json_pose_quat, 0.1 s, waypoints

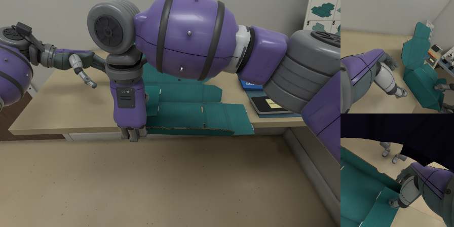R 484 68 827, 48 0 -88, -88 4 -48, 48, tips 15 15 124, 21 78 125, 4 78 125, -12 79 122. L 628 200 851, -47 -73 -50, -87 47 13, 68, tips 15 -6 125, 21 -90 126, 4 -87 125, -12 -88 121. Base. Head 0 47. Camera 207 0 1144, 68 0 -73, 0 -100 0
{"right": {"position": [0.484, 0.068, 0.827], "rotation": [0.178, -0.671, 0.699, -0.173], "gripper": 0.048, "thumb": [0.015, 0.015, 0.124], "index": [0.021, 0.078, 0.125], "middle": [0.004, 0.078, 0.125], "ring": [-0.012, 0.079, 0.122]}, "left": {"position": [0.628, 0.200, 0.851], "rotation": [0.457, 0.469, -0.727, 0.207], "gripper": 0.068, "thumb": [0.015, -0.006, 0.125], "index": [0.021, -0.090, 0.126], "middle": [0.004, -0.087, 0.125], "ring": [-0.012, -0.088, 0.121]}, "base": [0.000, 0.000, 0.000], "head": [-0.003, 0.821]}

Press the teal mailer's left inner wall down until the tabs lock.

{"right": {"position": [0.484, 0.068, 0.824], "rotation": [0.174, -0.672, 0.700, -0.171], "gripper": 0.033, "thumb": [0.016, 0.023, 0.124], "index": [0.021, 0.077, 0.125], "middle": [0.004, 0.077, 0.125]}, "left": {"position": [0.631, 0.195, 0.850], "rotation": [0.480, 0.493, -0.693, 0.215], "gripper": 0.064, "thumb": [0.015, -0.007, 0.125], "index": [0.021, -0.087, 0.126], "middle": [0.004, -0.086, 0.125], "ring": [-0.012, -0.087, 0.121]}, "head": [-0.007, 0.820]}
